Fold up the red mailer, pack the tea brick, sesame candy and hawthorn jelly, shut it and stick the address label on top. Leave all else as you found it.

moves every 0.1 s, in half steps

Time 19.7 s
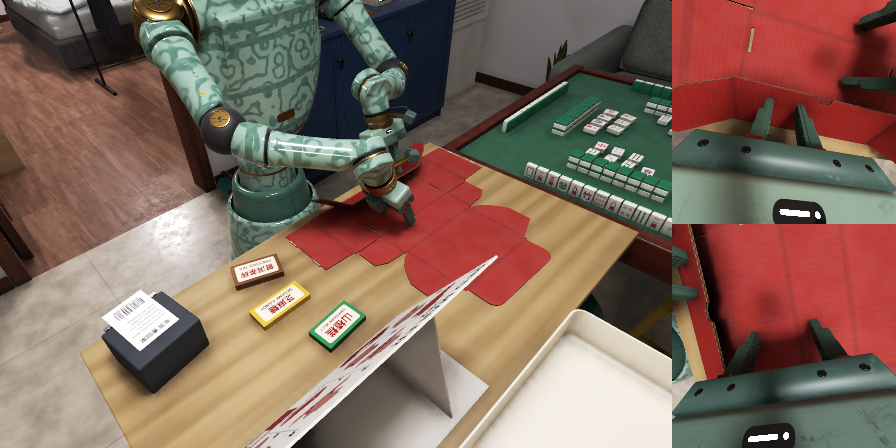C540 R528665447531590529569500427070e441603442 L528658479524594474427500432030e534627560

R499512497 L473464528
R496498494 L467468536
R492482492 L467468538502500501515
R489454491 L487446531505500504500e535470495
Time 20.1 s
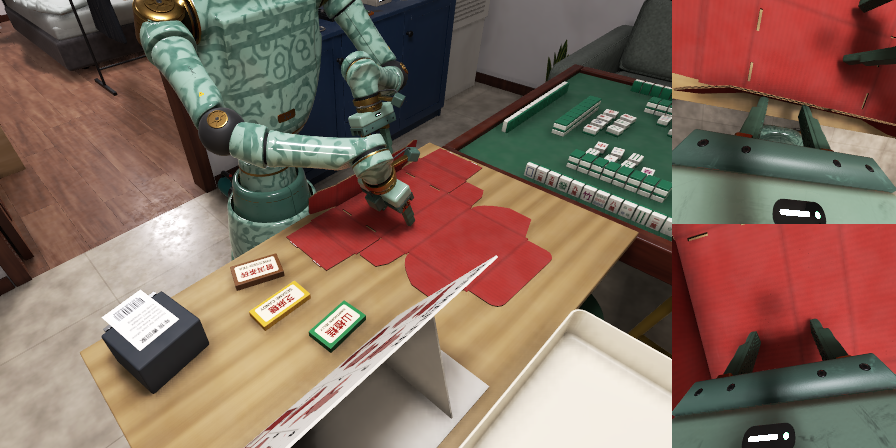C540 R527662446531591529569500427070e440603441 L522650486523594475427500432045e533629561

R482436492497500501496 L513428525506500507506e579426488
R474436500496500505500 L552450520502502512500e577434524
R466442514493500510494 L584484516495504517505e543474562
R460448527487500514500 L596496514490506519500e520500571
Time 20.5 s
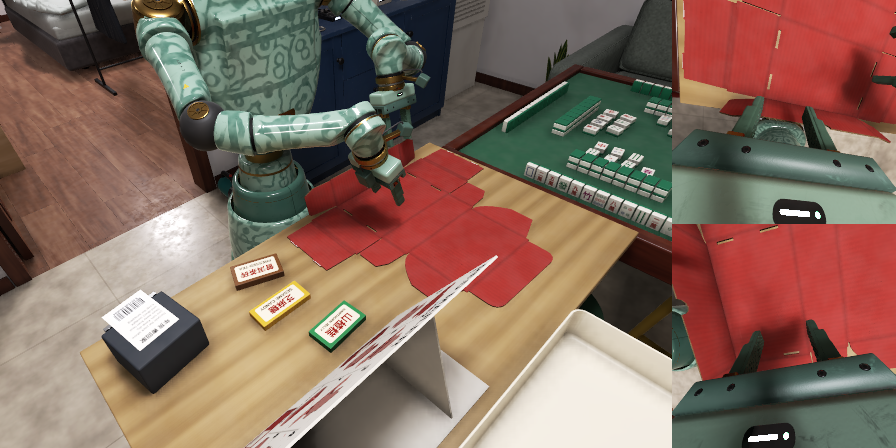C540 R521648447526593524568500427060e434596434 L536641490513595473426491434055e547618567

R457456536485500515493 L598498515489506521504e510504563
R452464541486500518500 L596500508489506521500e506502548
R451468544485500520494 L596504499487506521500e502500527
R451476549485500520500 L590508482485508524500e498502499
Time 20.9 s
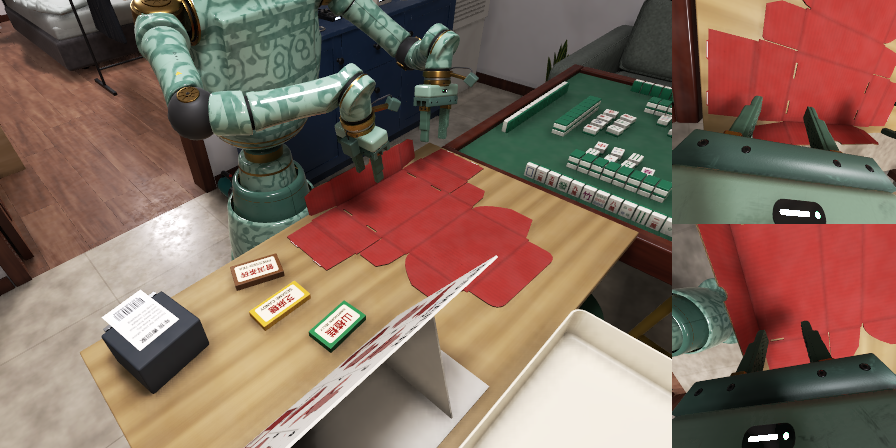C540 R510640456514598512568499427047e432588430 L557642491495593464426472439059e548618577

R450488553485500520495 L586514465482508527500
R451500553486498518500 L583518453482508527500
R456508553487498514500 L576518448483506525500
R463512545491500511500 L558514455484504522500
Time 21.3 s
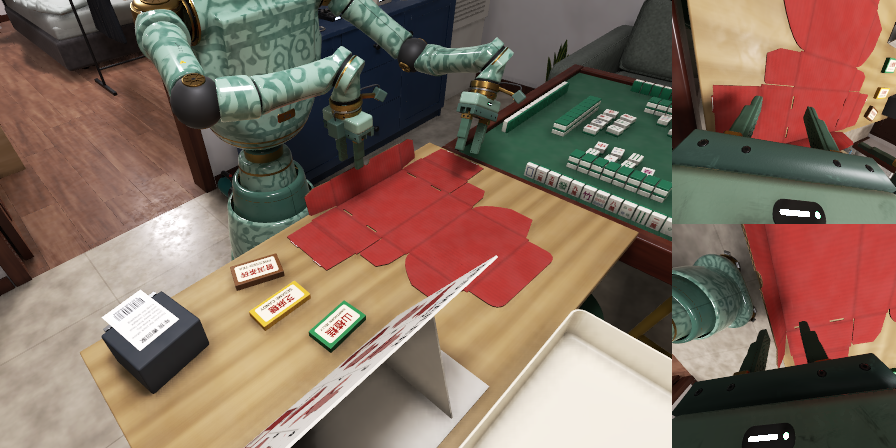C540 R500641467503600502569499427042e435582430 L575646481473584453431449448059e549616567

R473510532494500508500 L539508469489504515500
R486504518 L520504484
R495500507501500503497 L503500493498500499500
R497500501501500503497 L497498497
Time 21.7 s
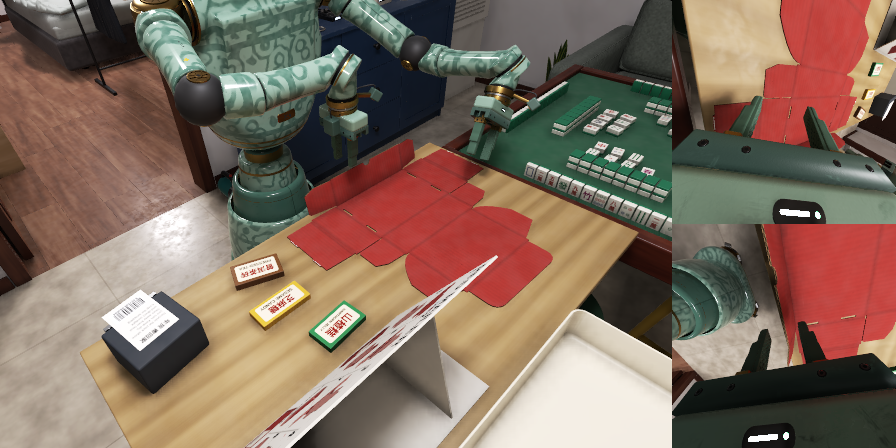C540 R498642470500600500569500427039e437581431 L578647478468581450433443451059e550612560

R498500499500500500500
R500500500
hold
hold
R504518502500504500500
